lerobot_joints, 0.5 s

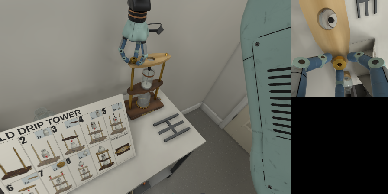R joints 6 28 78 1 67 -142, 555 -60 339, 0 0 -100, -71 70 0, 36, tips 0 -26 146, 23 13 146, -22 13 147. Torso joints 285. Base. Camera 118 194 657, 54 -43 -72, -51 -85 13
{"j1.pos": 6.4, "j2.pos": 28.5, "j3.pos": 77.7, "j4.pos": 1.2, "j5.pos": 66.7, "j6.pos": -142.2, "grip.pos": 25, "thumb_x.pos": 0.0, "thumb_y.pos": -25.8, "thumb_z.pos": 146.0, "index_x.pos": 22.6, "index_y.pos": 13.1, "index_z.pos": 146.2, "middle_x.pos": -22.0, "middle_y.pos": 13.0, "middle_z.pos": 146.5, "t1.pos": 284.9, "forward.pos": 0.0, "left.pos": 0.0, "turn_left.pos": 0.0}

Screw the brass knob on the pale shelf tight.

{"j1.pos": 6.4, "j2.pos": 28.3, "j3.pos": 77.9, "j4.pos": 1.2, "j5.pos": 66.6, "j6.pos": -137.6, "grip.pos": 6, "thumb_x.pos": 0.0, "thumb_y.pos": -14.1, "thumb_z.pos": 147.0, "index_x.pos": 12.1, "index_y.pos": 6.8, "index_z.pos": 147.2, "middle_x.pos": -13.0, "middle_y.pos": 7.1, "middle_z.pos": 146.5, "t1.pos": 285.0, "forward.pos": 0.0, "left.pos": 0.1, "turn_left.pos": 0.0}
